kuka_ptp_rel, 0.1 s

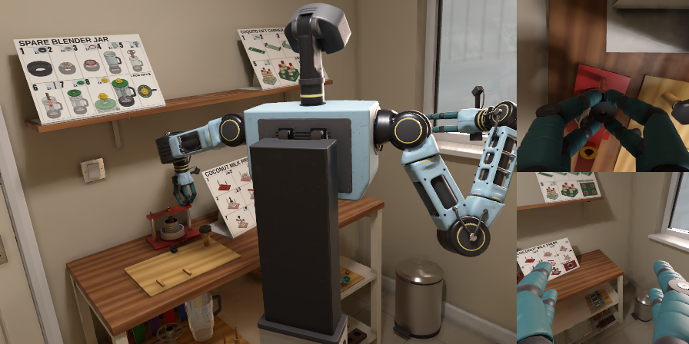R joints -13 22 66 143 -73 88 -112, 341 -314 1341, 76 62 -20, 62 -78 -9, 112, tips 19 -66 131, 19 66 131, -19 66 131, -19 -66 131. L joints -10 76 2 62 -99 77 -135, 335 669 1007, 0 0 -100, -28 -96 0, 2, tips 19 9 129, 19 -9 130, -19 -8 130, -19 9 130. Torso joints 884. Base. Camera -948 -330 1588, 85 43 -29, 43 -90 -8

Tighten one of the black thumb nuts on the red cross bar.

R: PTP_REL {A1 0.01, A2 0.06, A3 -0.18, A4 0.09, A5 -0.15, A6 -0.12, A7 0.10}
L: PTP_REL {A1 -0.06, A2 -0.37, A3 0.59, A4 0.04, A5 -0.58, A6 0.19, A7 11.57}
L: GRIP(20.2)
L: SET_thumb({thumb_x 0.0, thumb_y 1.8, thumb_z 0.0})
L: SET_index({index_x 0.0, index_y -2.2, index_z -0.2})
L: SET_middle({middle_x 0.0, middle_y -1.5, middle_z 0.0})
L: SET_ring({ring_x 0.0, ring_y 2.0, ring_z -0.2})
